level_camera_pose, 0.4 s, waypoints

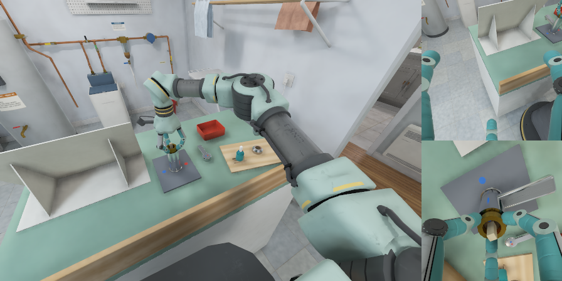R -153 425 490, 0 100 0, 47 0 88, 32, tips 0 -24 145, 22 11 146, -21 12 146. L -532 227 -125, -11 51 86, 85 -40 35, 142, tips 0 82 147, 71 -41 147, -71 -41 147. Base. Head -25 39. Camera 557, 0 63 78, 100 0 0
R462606373500600500547500588032t500500500i500500500m500500500 L367557219489551586585460535142t500500500i500500500m500500500 B500500500 E500500

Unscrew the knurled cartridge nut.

R462606372500600500571500571039t500496500i503501500m496502500
